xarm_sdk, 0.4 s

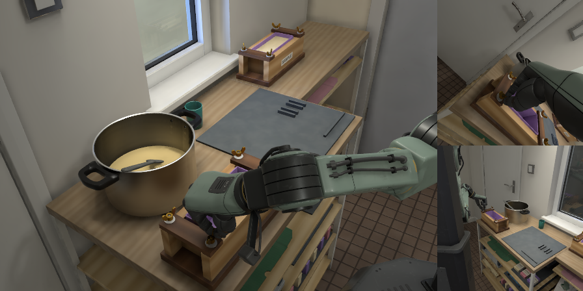R 671 5 137, -7 -26 -96, 72 -68 13, 0, tips 20 47 149, 22 64 151, 8 54 76, -13 51 68. Base. Camera 757 498 703, -17 -78 -60, -97 24 -4
arm.set_servo_cartesian([670.8, 5.1, 137.0, 172.3, 13.7, 44.5])
arm.set_gripper_position(0)
arm.move_thumb(19.7, 47.1, 148.8)
arm.move_index(22.1, 64.1, 150.6)
arm.move_middle(8.3, 53.8, 76.0)
arm.move_ring(-13.4, 51.4, 67.6)
base.move(0.0, 0.0, 0.0)

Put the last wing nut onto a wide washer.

arm.set_servo_cartesian([670.9, 5.2, 133.9, 172.3, 13.7, 44.5])
arm.move_thumb(19.6, 46.2, 148.7)
arm.move_index(22.0, 64.4, 149.6)
arm.move_middle(8.3, 53.1, 76.5)
arm.move_ring(-13.3, 50.6, 68.1)
